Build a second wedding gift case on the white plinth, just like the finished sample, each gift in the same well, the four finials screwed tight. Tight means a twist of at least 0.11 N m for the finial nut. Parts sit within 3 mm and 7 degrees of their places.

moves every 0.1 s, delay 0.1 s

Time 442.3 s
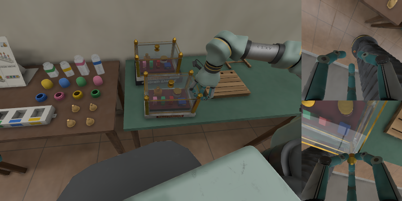C552 R557615348500600500598500482019t500483646i515508646m484509646e617551312 L395590265500600500546500589035t500525646i521487647m478487647e356539207

R500499499500577500500
R500499499500577500500
R499499499500576500500
R499499499500576500500i485495493
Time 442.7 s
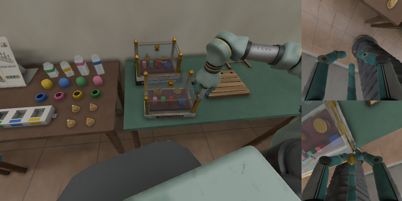C552 R557615348500600500554500416019t500483646i516508646m484509646e618552312 L395590265500600500546500589035t500525646i521487647m478487647e356539207

R499499499500576500500
R499499499500576500500
R499499499500576500500
R499499499500576500500
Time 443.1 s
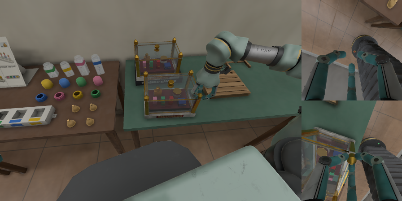C552 R557615348500600500475500403019t500483646i515508646m484509646e617554312 L395590265500600500546500589035t500525646i521487647m478487647e356539207

R499499499500576500500
R499499499500576500500e499503501
R499499499501576500500
R499499499501576500500
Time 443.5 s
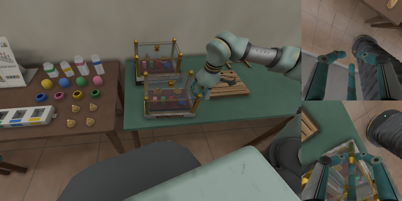C552 R557615347500600500413500452019t500483646i515508646m484509646e617556312 L395590265500600500546500589035t500525646i521487647m478487647e356539207

R500499499501575500500
R500499499500570500500
R500499499500562500500
R500499499500549500500
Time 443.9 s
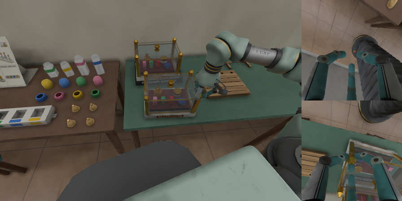C552 R557615347500600500404500529019t500483646i515508646m484508646e617557312 L395590265500600500546500589035t500525646i521487647m478487647e356539207

R500499499500536500500
R500499499500522500500t500508496i489496494m511494494
Rt500506497i491497496m509495496
hold
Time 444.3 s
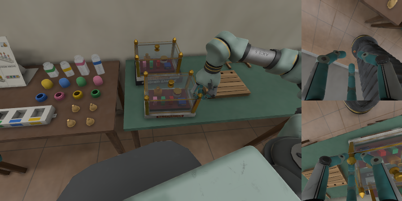C552 R557615347501600500427500568019t500483646i515508646m483509646e617559312 L395590265500600500546500589035t500525646i521487647m478487647e356539207

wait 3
Rt500503499i495498498m505497498
Rt500500501i499500500m501500500
Rt500498500i501501500m499501500
Rt500497500i502502500m498501500
Rt500496499i503502499m497502499
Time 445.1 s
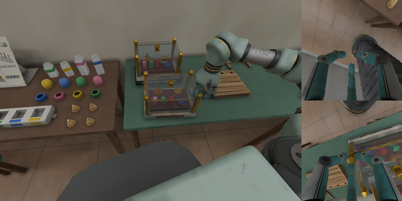C552 R557615347501600500429500571023t500481646i516509646m482509647e617559312 L395590265500600500546500589035t500525646i521487647m478487647e356539207

Ri503502500m497502500
Rt500498500i503502500
Rt500499500i503501500
R500499499500496500500t500499500i502501500
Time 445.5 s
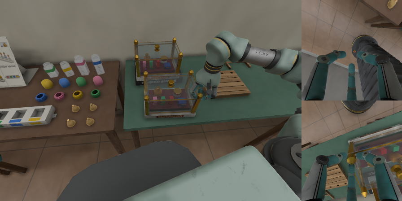C552 R557615347501600500429500571030t500477646i519511646m479511646e617559312 L395590265500600500546500589035t500525646i521487647m478487647e356539207

R500498499500490500500t500499500m500501500
R500498499500479500500t500499501i501501501
R501498499500466500500t500499501
R501499499500452501500
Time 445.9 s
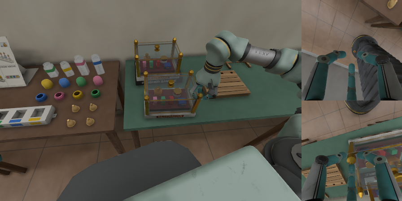C552 R557615347501600500421501561032t500476646i521512646m479512647e617558312 L395590265500600500546500589035t500525646i521487647m478487647e356539207

R501499500500440501500
R500499499500432500500
R500499500500427500500e499491502
R500499499500425500500
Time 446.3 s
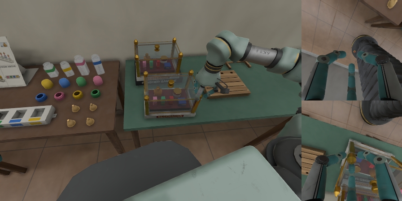C552 R557614347500600500400500503033t500476647i521513647m479512647e618557312 L395590265500600500546500589035t500525646i521487647m478487647e356539207

R500499499500424500500
R500500499500424500500
R500500499500423500500
R500499499500423500500
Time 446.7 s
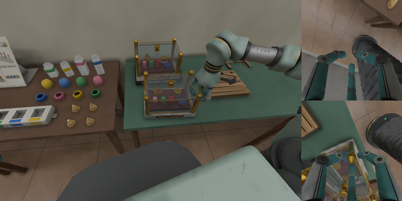C552 R557614347500600500429500430033t500476647i521513647m479512647e618555312 L395590265500600500546500589035t500525646i521487647m478487647e356539207

R500499499500423500500
R500499499500424500500
R500499499500424500500
R500499499500424500500
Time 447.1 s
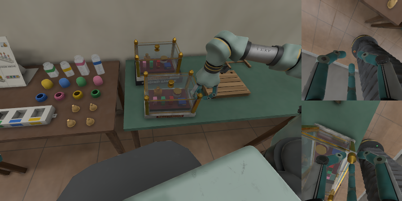C552 R557615347500600500503500400033t500476647i521513647m479512647e617553312 L395590265500600500546500589035t500525646i521487647m478487647e356539207

R500499499500424501500e501491501
R500499499500424501500
R501499499500424500500
R501500499500423500500
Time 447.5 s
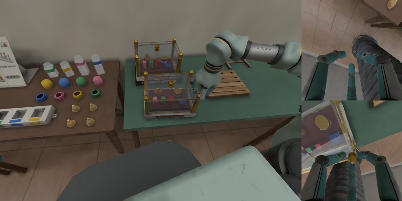C552 R557615347500600500575500434033t500476647i521513647m479512647e617551312 L395590265500600500546500589035t500525646i521487647m478487647e356539207

R501500499500423500500
R500500499500423500500
R500499499500424500500
R500499498500424500500
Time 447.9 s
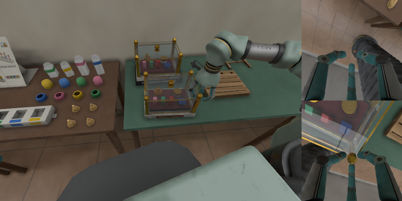C552 R557615347500600500599500510033t500476647i521513647m479512647e617550313 L395591265500600500546500589035t500525646i521487647m478487647e356539207

R500499499500424500500
R500499499500427500500
R501499499500434500500
R501500499500445500500t500505500i495497500m504498500e499492500
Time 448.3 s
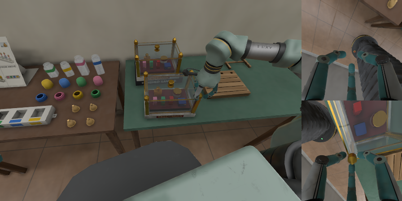C552 R557615347500600500562500578033t500476647i521513647m479512647e617549313 L395591265500600500546500589035t500525646i521487647m478487647e356539207

R501500499500458500500
R500500499500471500500t500505500i495497500m504497500
Rt500505500i495497500m504497500
R500500499500496500500t500502500i498499500m501500500
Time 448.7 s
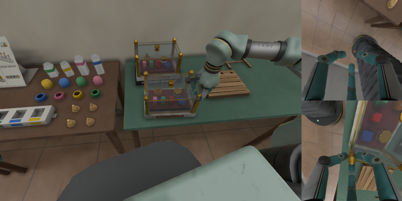C552 R557615347500600500521500598024t500481647i517510647m482510647e617547313 L395590265500600500546500589035t500525646i521487647m478487647e356539207

R500500499500508500500t500503498i495497497m505498497
R500500499500521500500t500507496i490494494m511494494
R500500499500534500500t500509495i487492492m514492493
R500499499500548500500t500507497i490494495m510494495
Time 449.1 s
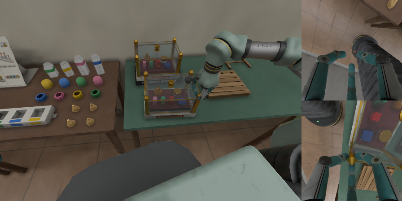C552 R557615347500600500530500595020t500483646i515509646m483510646e617547313 L395590265500600500546500589035t500525646i521487647m478487647e356539207

R500499499500560500500i490495495
R500499499500568500500
R500499499500573500500i489495495m510493495
R500499499500575500500t500508497i487494494m512492494
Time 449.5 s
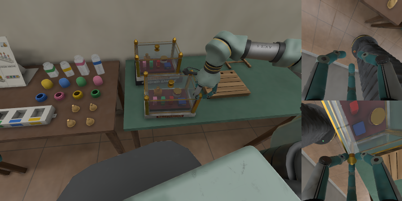C552 R557615347500600500580500560020t500483646i516508646m484510646e617548313 L395590265500600500546500589035t500525646i521487647m478487647e356539207

R500499499501576500500t500509496i486493493m513491493
R500499498501576500500i485493492m514491493
R500499498501576500500
R500499498500576500500
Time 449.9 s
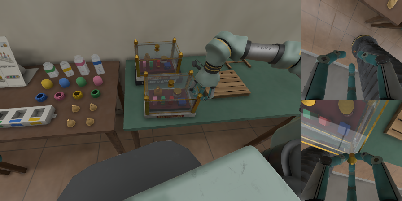C552 R557615347500600500599500483019t500483646i516509646m484509646e617550313 L395590265500600500546500589035t500525646i521487647m478487647e356539207

R500499498500576500500e500502501
R500499498500577500500
R500499498500577500500
R500499498500576500500
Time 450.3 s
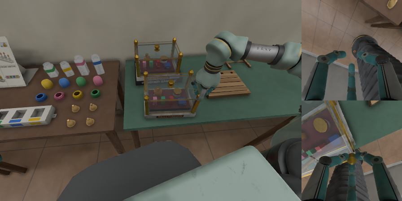C552 R557615347500600500555500416019t500483646i516508646m484509646e617552312 L395590265500600500546500589035t500525646i521487647m478487647e356539207

R500499498500576500500
R500499499500576500500t500510495i484495492m512491493
R500499499500576500500
R500499499500576500500
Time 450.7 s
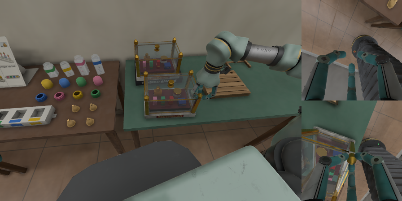C552 R557615347500600500476500403019t500483646i516508646m484508646e618553312 L395590265500600500546500589035t500525646i521487647m478487647e356539207

R499499498500576500500
R499499499500576500500e499504501
R499499499501576500500
R499499499501576500500
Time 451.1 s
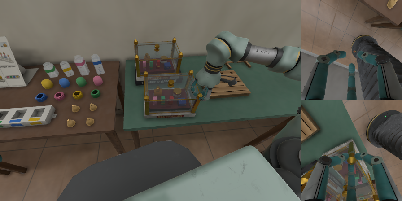C552 R557615347500600500413500450019t500483646i515508646m484508646e618555312 L395590265500600500546500589035t500525646i521487647m478487647e356539207

R499499499500576500500
R500499499500573500500
R500499499500566500500
R500499499500555500500m514493493
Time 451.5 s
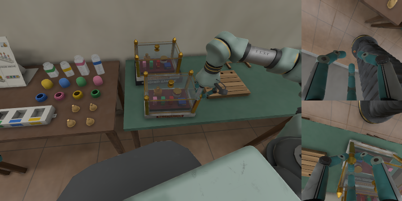C552 R557615347500600500404500528019t500483646i515509646m483508646e617557312 L395590265500600500546500589035t500525646i521487647m478487647e356539207

R500499499500542500500
R500499499500529500500
hold
hold
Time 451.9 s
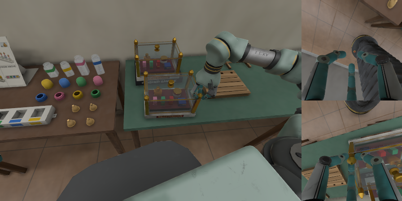C552 R557615347500600500426500567019t500483646i515509646m483508646e617559312 L395590265500600500546500589035t500525646i521487647m478487647e356539207

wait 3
Rt500508497i489495495m511494495
Rt500503499i496498499m504498499
Rt500499500i501500500m499500500
Rt500498500i502501500m498501500
Rt500497500i503502500m497502500
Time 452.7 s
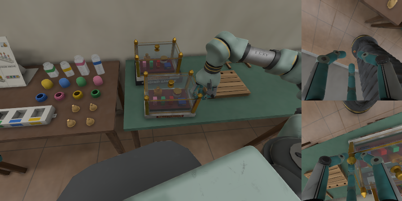C552 R557615347500600500428500570022t500481646i516509647m482509647e617559312 L395590265500600500546500589035t500525646i521487647m478487647e356539207

Rt500497500i503502500m497502500
Rt500497500
Ri503502500
Rt500498500m500501500
Rt500498500m500501500
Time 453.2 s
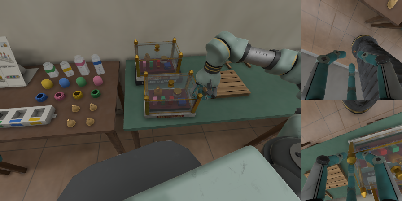C552 R557615347500600500428500570030t500478646i520511646m479511647e617559312 L395590265500600500546500589035t500525646i521487647m478487647e356539207

Rm500501500
R500499499500494500500
R500498499500485500500
R500498499500472500500
R500498499500460500500
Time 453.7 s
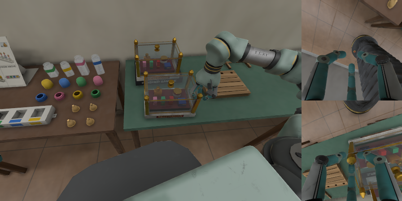C552 R557615347501600500425500566032t500476646i521512647m479512647e617559312 L395590265500600500546500589035t500525646i521487647m478487647e356539207

R501499499500446500500e501492500
R501499499500436501500
R501499499500429500500
R500499499500426500500
